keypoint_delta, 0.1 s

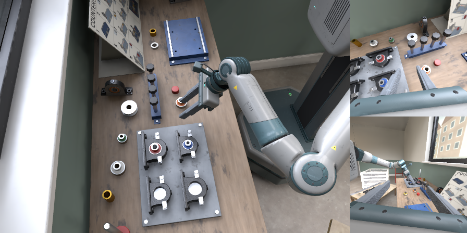R 102 684 1005, -9 7 -99, -99 10 10, 128. L -5 845 524, -57 82 3, 5 0 100, 54. Camera 937, -4 86 50, 100 4 0

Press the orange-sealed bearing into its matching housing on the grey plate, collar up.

R500500500500500501500500501 L494521552509500513493500515
